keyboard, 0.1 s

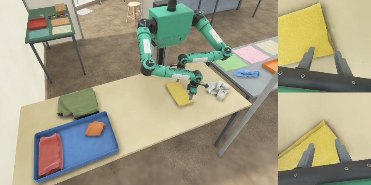R 398 1024 946, -6 100 -5, -15 -6 -99, 48. L 332 1024 1165, -8 100 -6, 15 7 99, 48. Base. Camera 1870, -1 72 70, 100 2 0

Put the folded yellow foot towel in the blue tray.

R> a5 f1 s1 q4 L> a5 f1 s3 i1 q4 l1
